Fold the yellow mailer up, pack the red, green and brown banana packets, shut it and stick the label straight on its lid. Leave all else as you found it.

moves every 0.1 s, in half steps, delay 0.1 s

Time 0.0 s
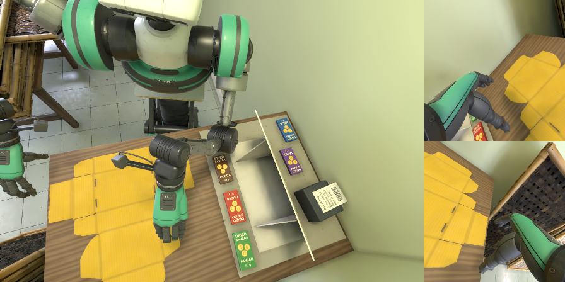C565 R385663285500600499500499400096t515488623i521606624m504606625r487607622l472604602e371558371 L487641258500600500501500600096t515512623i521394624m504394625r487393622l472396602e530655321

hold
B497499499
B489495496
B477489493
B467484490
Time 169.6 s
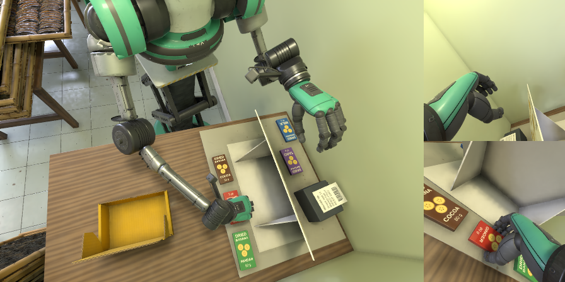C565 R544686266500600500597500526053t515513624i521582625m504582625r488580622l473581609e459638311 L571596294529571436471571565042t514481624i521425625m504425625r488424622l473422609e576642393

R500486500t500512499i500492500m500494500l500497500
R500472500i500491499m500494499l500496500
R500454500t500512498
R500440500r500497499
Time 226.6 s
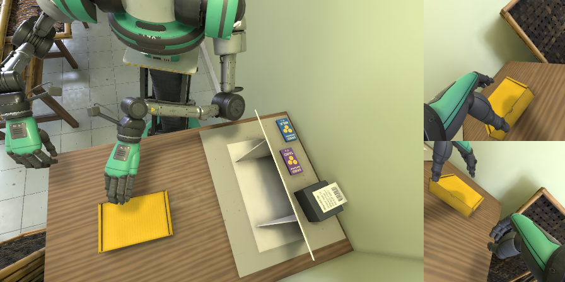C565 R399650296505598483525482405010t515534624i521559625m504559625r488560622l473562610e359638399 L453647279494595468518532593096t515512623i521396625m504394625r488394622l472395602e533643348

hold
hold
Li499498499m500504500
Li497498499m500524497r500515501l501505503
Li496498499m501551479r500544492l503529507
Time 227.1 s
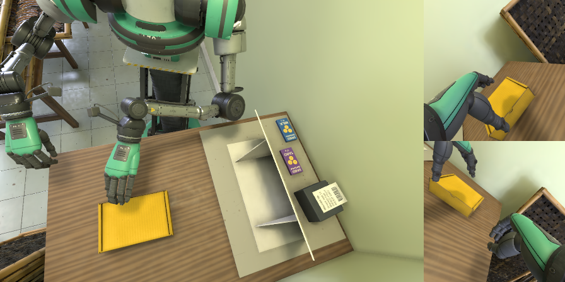C565 R399650295505598483526483405010t515534624i521559625m504559625r488560622l473562610e359638399 L453647279494595468518532593096t515512623i521397625m504396625r488394622l472395602e533643348

Li495497499m502553460r502562465l506558492
Lm502535456r502549448l506560463
Lm501514473l505535454
Lr501504480l501508467
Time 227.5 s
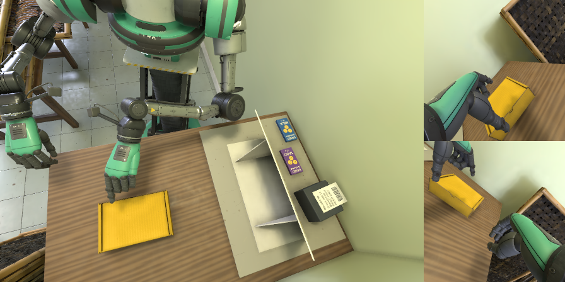C565 R399651295505598483526483405010t515534624i521559625m504559625r488560622l473562610e359638399 L453647279494595468518532593073t515512623i515395624m506454583r490459581l479460584e533643348

Lm500502494
Lr500500498l501500497
Lr500499496l501500497 B500502505
Lm500500499r500500498l500500498 B499506518
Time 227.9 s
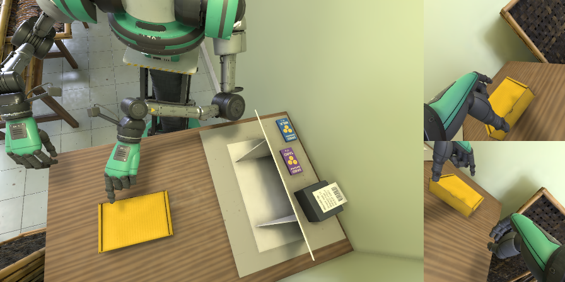C565 R399651295505598483526483405010t515534624i521559625m504559625r488560622l473562610e359638399 L453647279494595468518532593072t515512623i515394624m506457575r490461570l479461562e533643348

Lr500500498 B499512535
Lr500500498l500500499 B498517550
B497521561
B497523567
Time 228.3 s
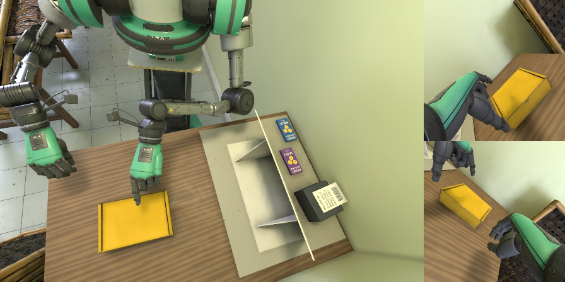C565 R417651288507598484536483409010t515534624i521559625m504559625r488560622l473562610e365638389 L473647278498595468507532594072t515512623i515394624m506457574r490460567l479461560e543643354

B497523567
B497521561
B498517550
B499511535
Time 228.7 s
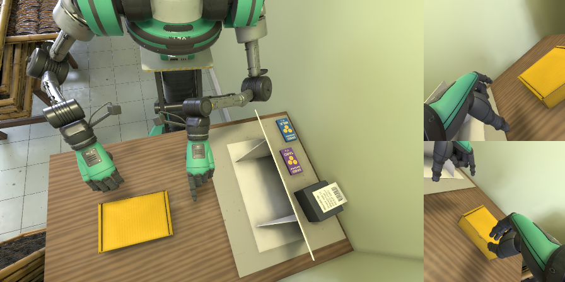C565 R451651282509599485553483417010t515534624i521559625m504559625r488560622l473562610e380638370 L508647282504595468489532594072t515512623i515394624m506457574r490460566l479461559e561643371

B499506518
hold
hold
hold
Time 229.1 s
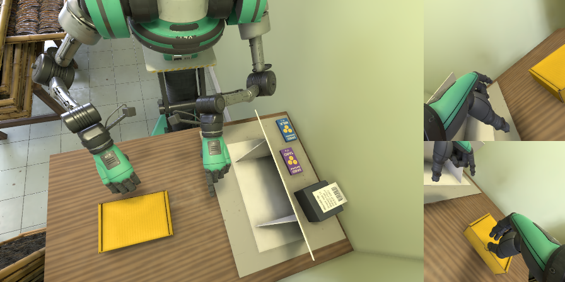C565 R459650281510598486557483420010t515534624i521559625m504559625r488560622l473562610e386638364 L516647284505595468485532593072t515512623i515394624m506457574r490460566l479461559e567643377

hold
hold
hold
hold
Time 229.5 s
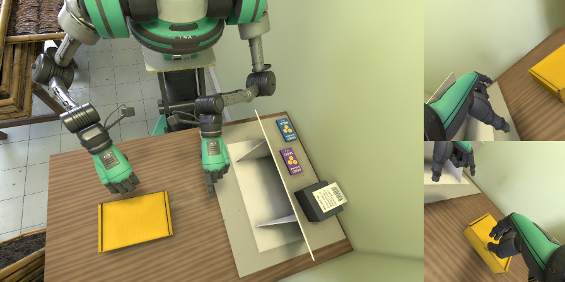C565 R459651281510598486557483420010t515534624i521559625m504559625r488560622l473562610e386638364 L516647284505595468485532593072t515512623i515394624m506457574r490460566l479461559e567643377

hold
hold
hold
hold
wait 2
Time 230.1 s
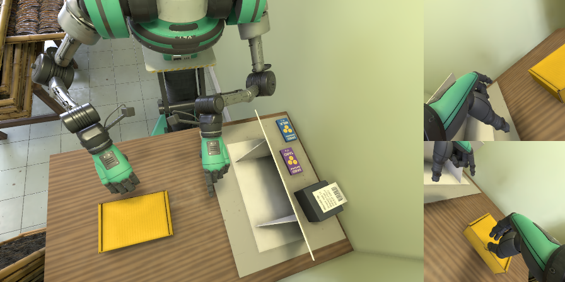C565 R459651281510598486557483420010t515534624i521559625m504559625r488560622l473562610e386638364 L515647284505595468485532593072t515512623i515394624m506457574r490460566l479461559e567643377

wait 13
L510460495490496505500
L518418489480492508500
L524400487475490511500
L524402487475490511500
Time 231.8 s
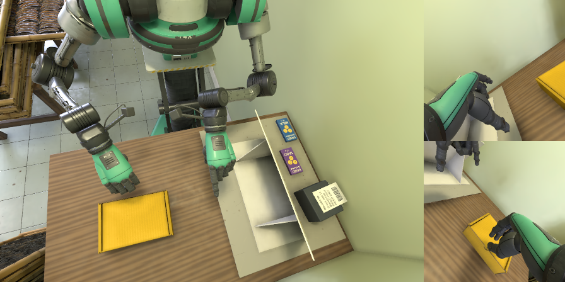C565 R459651281510598486557483420010t515534624i521559625m504559625r488560622l473562610e386638364 L518636283503592460480540589072t515512623i515394624m506457574r490460566l479461559e567642376

L522404484475490511500e505480480
L522404484475490511500e505478479
L526404486477490511500e501478479
L530406487477488511500e498480480
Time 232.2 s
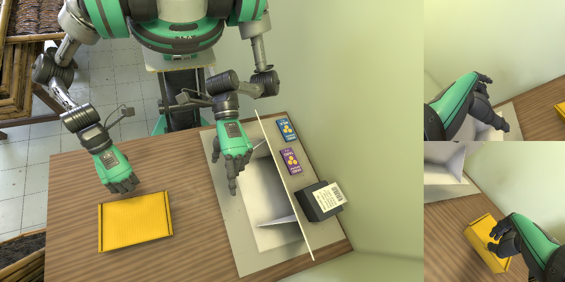C565 R459651281510598486557483420010t515534624i521559625m504559625r488560622l473562610e386638364 L523615279499583444470553579072t515512623i515394624m506457574r490460566l479461559e568639372

L546416490478484516500e504484489
L565432495481480519500
L584454501484476522500
L595474505488474523500
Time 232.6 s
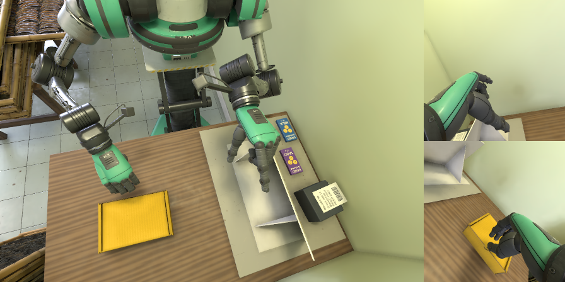C565 R459651281510598486557483420010t515534624i521559625m504559625r488560622l473562610e386638364 L532600276498575434456559568072t515512623i515394624m506457574r490460566l479461559e569635370

L601486507492474525500
L601490507493474525500e519506517
L599494508493474525500e518506517
L598500510493472525500e513508517
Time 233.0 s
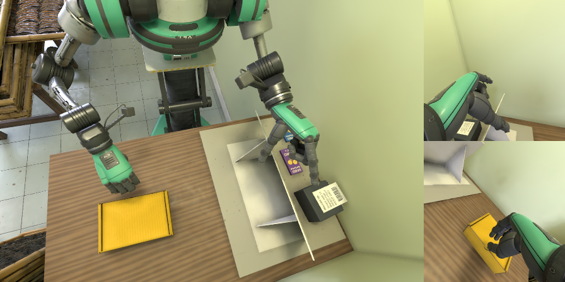C565 R459651281510598486557483420010t515534624i521559625m504559625r488560622l473562610e386638364 L555595278497569428432552552072t515512623i515394624m506457574r490460566l479461559e573637374

L594508511493472525500
L588518513495472526500
L581530515495472526500
L575538517495472526500
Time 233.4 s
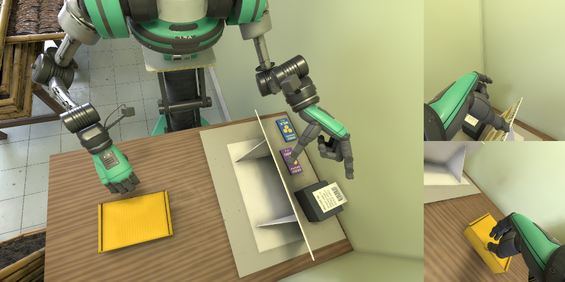C565 R459650281510598486557483420010t515534624i521559625m504559625r488560622l473562610e386638364 L575598280499566425414538534072t515512623i515394624m506457574r490460566l479461559e574640378

L572542518494472523500
L572544518494470523500e497518522
L570548518495470526500e497516520
L568550519495472526500
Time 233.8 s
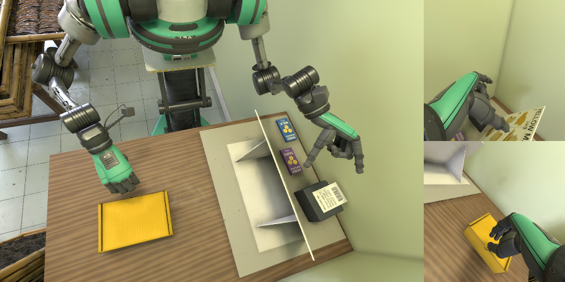C565 R459651281510598486557483420010t515534624i521559625m504559625r488560622l473562610e386638364 L591607283503563422403522514072t515512623i515394624m506457574r490460566l479461559e573644383

L564558518493474525500
L557564518494474523500
L549568517495474521500
L543570517495476520500
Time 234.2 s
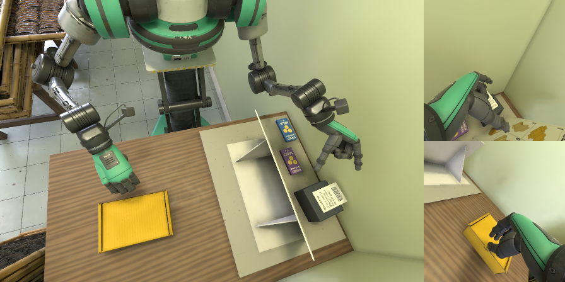C565 R459651281510598486557483420010t515534624i521559625m504559625r488560622l473562610e386638364 L604620287507560420400503494072t515512623i515394624m506457574r490460566l479461559e571648387

L537572515496478518500e484518522
L535572514494478517500e484516522
L533570514494478517500e481514519
L533572515494478517500e480514514
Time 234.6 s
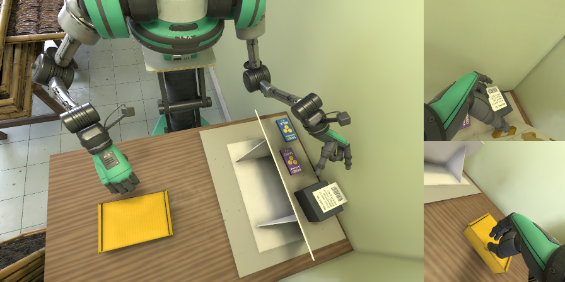C565 R459650281510598486557483420010t515534624i521559625m504559625r488560622l473562610e386638364 L613635290512558420403489478072t515512623i515394624m506457574r490460566l479461559e567652392

L533574515494480517500e490510516
L529568514494480517500e499508516
L520540509
hold
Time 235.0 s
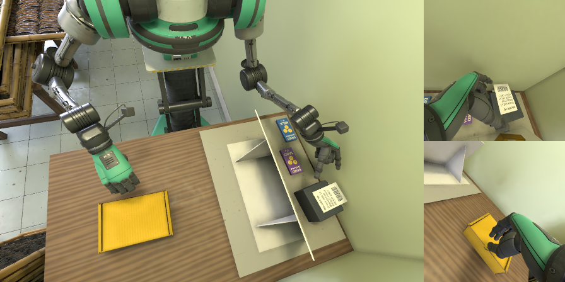C565 R459651281510598486557483420010t515534624i521559625m504559625r488560622l473562610e386638364 L619650293516557419409476465072t515512623i515394624m506457574r490460566l479461559e564655396

L500500500
hold
hold
hold
L499498502
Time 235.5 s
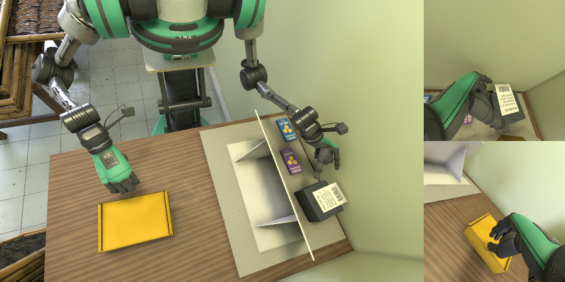C565 R459651281510598486557483420010t515534624i521559625m504559625r488560622l473562610e386638364 L620650293516557419409476465072t515512623i515394624m506457574r490460566l479461559e564655396

L499496504
hold
hold
hold
L509520492497498503500
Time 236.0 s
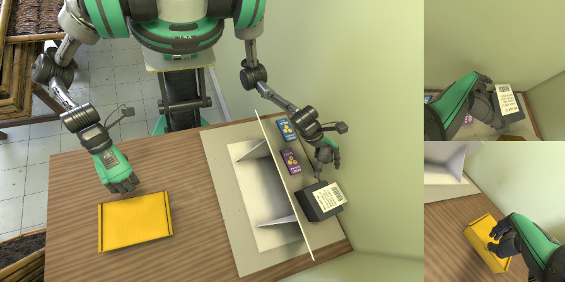C565 R459651281510598486557483420010t515534624i521559625m504559625r488560622l473562610e386638364 L620650293516557419409476465072t515512623i515394624m506457574r490460566l479461559e564655396

L518540485492498504500
L521548482490498503500
L520546484490498503500
L515540488493498502500
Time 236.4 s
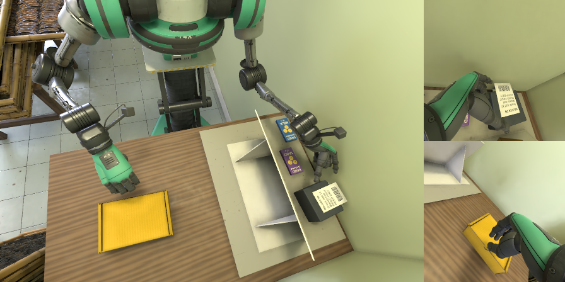C565 R459651281510598486557483420010t515534624i521559625m504559625r488560622l473562610e386638364 L622657291516553417410473465072t515512623i515394624m506457574r490460566l479461559e564655396

L508534494496500501500
L503530497498500499500
L503530499
L501530498
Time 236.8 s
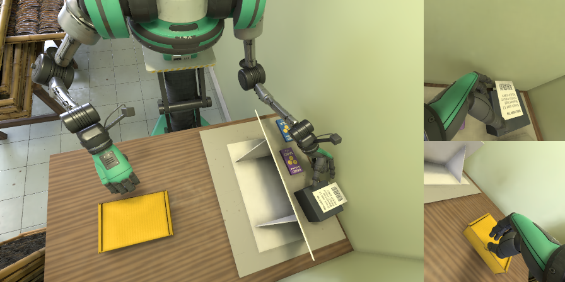C565 R459651281510598486557483420010t515534624i521559625m504559625r488560622l473562610e386638364 L625664289516551415411471466072t515512623i515394624m506457574r490460566l479461559e563656397

L501528498e502500505
L500516500
hold
hold
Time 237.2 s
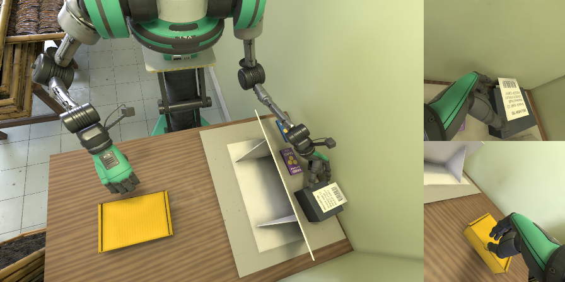C565 R459650281510598486557483420010t515534624i521559625m504559625r488560622l473562610e386638364 L625670288516551415411471465072t515512623i515394624m506457574r490460566l479461559e563656398

hold
L504498489
L509498480
L509498474
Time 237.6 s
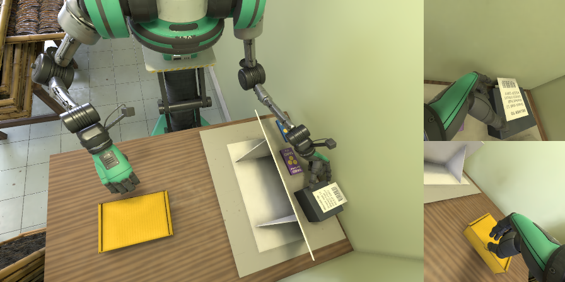C565 R459651281510598486557483420010t515534624i521559625m504559625r488560622l473562610e386638364 L625670287516550415411471466072t515512623i515394624m506457574r490460566l479461559e563656397

L508498475t500497501i500503501
L506494481502500501500t500499501i500501501
L506490487504502499500t500497501i500503501
L505486491507502498500
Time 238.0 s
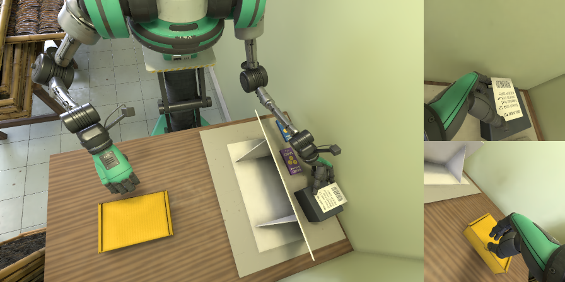C565 R459651281510598486557483420010t515534624i521559625m504559625r488560622l473562610e386638364 L627669283516552416411471465070t515511623i515395624m506457574r490460566l479461559e564653392

L508482490507502498500t500496501
L504490493509502499500t500497501i500501500
L503494497510502497500t500494502i500504501m500500498r500499498l500500498
L503496497510502497500t500498500i500499500m501500500r500499500l500500501
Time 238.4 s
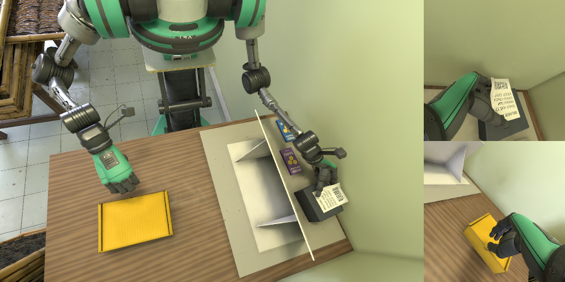C565 R459651281510598486557483420010t515534624i521559625m504559625r488560622l473562610e386638364 L628667281516556419410474465062t515507625i515402626m506457574r490460566l479461559e565651389

L503496497509502499500t500497500i500499499l500500501
L503494497509502499500m500500501r500500501l500500501
L503494497510502497500t500497499
L501498498507502498500
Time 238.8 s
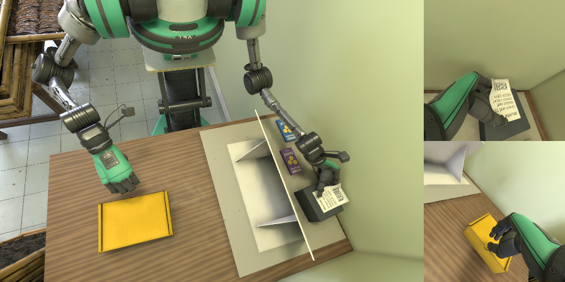C565 R459651281510598486557483420010t515534624i521559625m504559625r488560622l473562610e386638364 L629666280516561422409478464057t515503625i515406627m506457574r490459566l479461560e567650387

L500498500
Lt500499500i500494498
Lt500494501i500499500m500500498r500500498l501500499
Lt500498500i500496498m500499500r500501500l501500500
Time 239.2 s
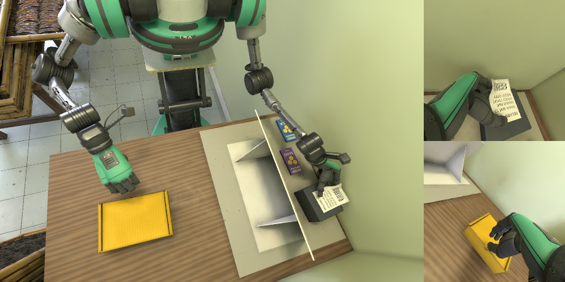C565 R459651281510598486557483420010t515534624i521559625m504559625r488560622l473562610e386638364 L629666280515563424409479465054t515501624i515407627m506457574r490459566l478461560e567649386

L502500501503500499500i500502498
L502500501505500498500t500497500i500497499m500500501r500500501
L503498499506500496500t500498500i500494498
L503498499506502496500t500495500i500498499
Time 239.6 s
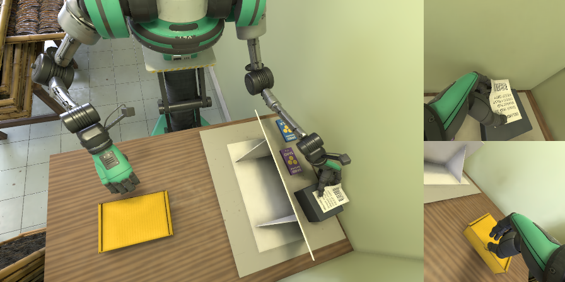C565 R459651281510598486557483420010t515534624i521559625m504559625r488560622l473562610e386638364 L629666280516564425409481464051t515497624i515405626m506456574r490460566l479461560e567649385

L502498501506502496500i500508499
L502498501506500496500t500498500i500502500
L504498501505500498500t500492500i500505501m500500498r500500498l500500498
L504498501505500498500t500496500i500503500m500500501r499500500l499500500
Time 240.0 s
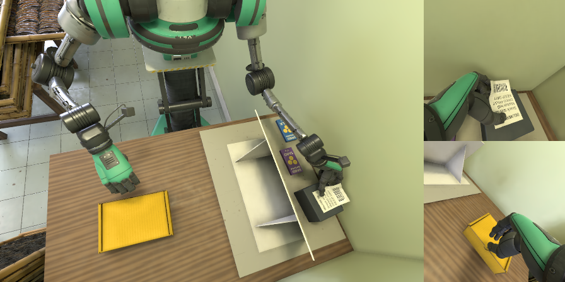C565 R459651281510598486557483420010t515534624i521559625m504559625r488560622l473562610e386638364 L630666280518567428408486464046t516493624i515407626m506456574r490460566l479461560e568648385

L504498501506500496500t500496500i500511500m500500501r500500501l500500501
L502498501506500496500t500497500m500500501r500500501l500500501
L502498501506500496500i499509500
L502500501506500496500i500504500
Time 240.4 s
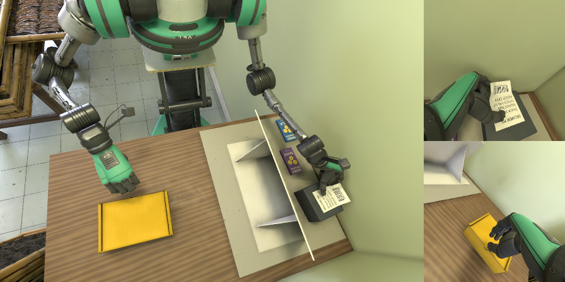C565 R459651281510598486557483420010t515534624i521559625m504559625r488560622l473562610e386638364 L630666281519569430407489464037t516488624i515416626m506457575r490460566l479461560e569647384

L504500501506500494500t500497500i500504500
L504500501506500494500i500506500
L504498499506500496500t500497500
L503498499506500496500t500496500i500506500
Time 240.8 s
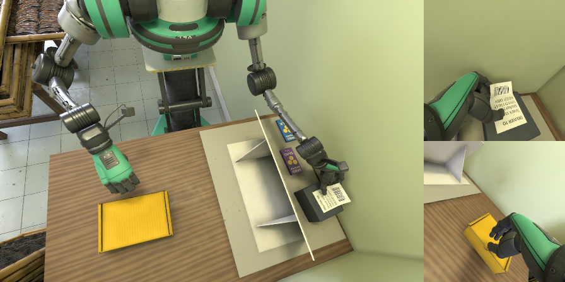C565 R459651281510598486557483420010t515534624i521559625m504559625r488560622l473562610e386638364 L631666281522571434407495463030t515485624i515423626m506456574r490460566l479461560e569647383

L502498501506500496500t500496500i500505500
L502500501506500496500t500494500i500507500
L502500501506500494500
L504498501506500494500t500494500i500506500
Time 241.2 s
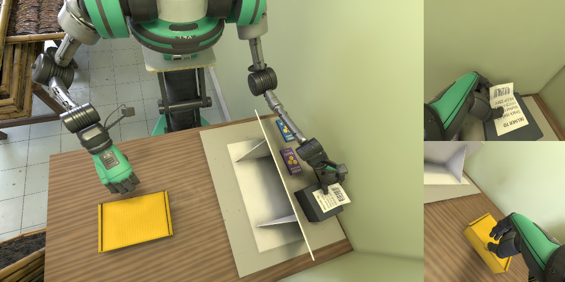C565 R459651281510598486557483420010t515534624i521559625m504559625r488560622l473562610e386638364 L632666281525573437407500463021t516480624i515430626m506457574r490460566l479461560e569646382

L504498501506500496500
L503500499506500496500t500496500
Lt500496500
L500498500t499498500i500504499
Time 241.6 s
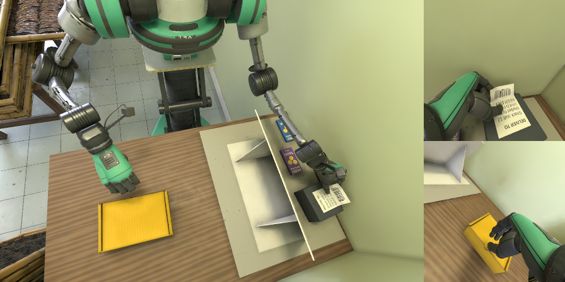C565 R459651281510598486557483420010t515534624i521559625m504559625r488560622l473562610e386638364 L633666281528575440407505464014t516475624i515434626m506457574r490460566l479461560e570645382

Lt500494499i501508498m500500497r500500498l500500498
Lt500498500i500500499m500499500r500499500l501500500
Lt500498500i500500501m500500501r500500501
L502500501503500499500i499500500m500500501r500500501l500500501
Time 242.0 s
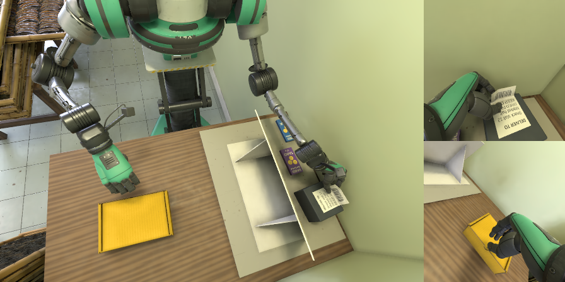C565 R459651281510598486557483420010t515534624i521559625m504559625r488560622l473562610e386638364 L633666281528575440407505463007t515470624i516440625m506456573r490460565l479461559e570645381

L504498501503500497500t500496499i500505499m500500498r500500498l500500498
L504496501504500495500t500496500i500503500m500501500r499500500l499500500
L504496501504500495500t500497499i500503499m500501500r500500499l501500500
L504498499506500496500t500500501i500499501m500500502r500500501l500500501
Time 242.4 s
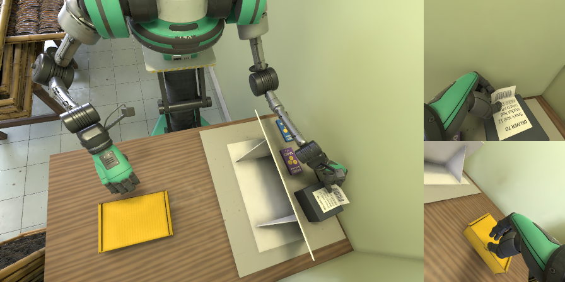C565 R459651281510598486557483420010t515534624i521559625m504559625r488560622l473562610e386638364 L633666281530576442407508464004t515467624i516440625m506457573r490460565l478461559e570645381

L504498499506500496500t499497500i500504500
L504498501504500495500i500502501
L504498501504500495500t500495500i501505500
Lt500496500i500505500
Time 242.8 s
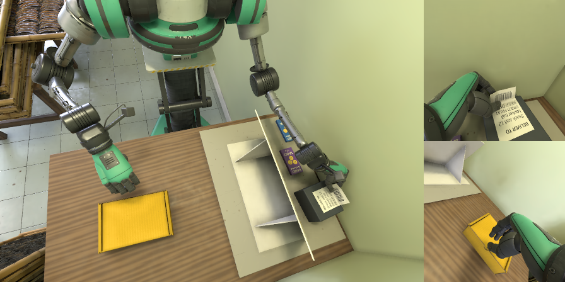C565 R459651281510598486557483420010t515534624i521559625m504559625r488560622l473562610e386638364 L634665282532577445408513464000t515465624i516443626m506456575r490460566l478461559e571644380

Lt500496500i500505500
Lt500496500i501504500
Lt500496500
Lt500499500i500503499
